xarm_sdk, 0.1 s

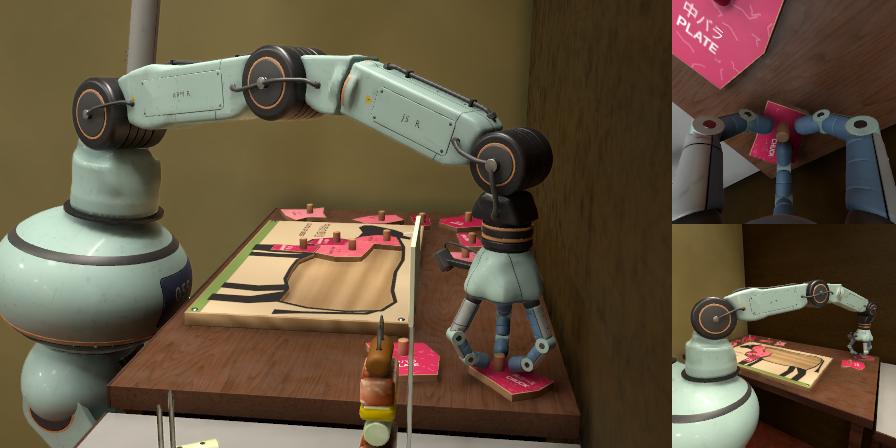R 588 -358 16, -1 -1 -100, 91 41 -1, 27, tips 0 -21 133, 19 11 132, -19 11 132. Base. Camera 524 -1312 424, -14 96 -24, 99 14 0
arm.set_servo_cartesian([587.7, -357.7, 16.0, -179.5, 0.1, 114.2])
arm.set_gripper_position(161)
arm.move_thumb(0.0, -21.2, 132.7)
arm.move_index(18.6, 11.1, 132.2)
arm.move_middle(-18.7, 10.7, 132.5)
base.move(0.0, 0.0, 0.0)

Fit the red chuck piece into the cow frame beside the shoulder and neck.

arm.set_servo_cartesian([587.6, -357.7, 16.1, -179.5, 0.1, 114.2])
arm.set_gripper_position(104)
arm.move_thumb(0.0, -16.3, 132.7)
arm.move_index(14.6, 8.1, 132.2)
arm.move_middle(-14.7, 8.7, 132.5)
